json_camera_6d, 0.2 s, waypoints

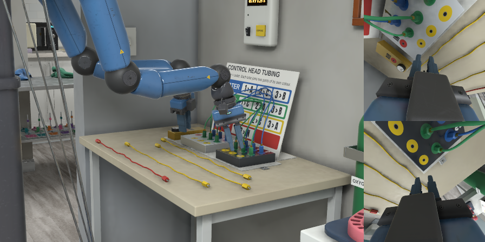R 169 76 1604, 26 96 13, 97 -26 -3, 20. L 11 21 1876, 8 89 45, -52 42 -75, 20. Base. Camera 466, 1 -98 -20
{"right": {"position": [0.169, 0.076, 1.604], "rotation": [-0.005, -0.132, 0.991, 0.965, -0.259, -0.029], "gripper": 0.020}, "left": {"position": [0.011, 0.021, 1.876], "rotation": [0.853, 0.173, -0.493, -0.516, 0.421, -0.746], "gripper": 0.020}, "base": [0.000, 0.000, 0.000]}

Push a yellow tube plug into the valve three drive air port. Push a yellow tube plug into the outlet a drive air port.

{"right": {"position": [0.169, 0.079, 1.592], "rotation": [-0.085, 0.008, 0.996, 0.959, -0.270, 0.084], "gripper": 0.020}, "left": {"position": [0.000, 0.020, 1.886], "rotation": [0.793, 0.315, -0.521, -0.609, 0.397, -0.687], "gripper": 0.020}, "base": [0.000, 0.000, 0.000]}
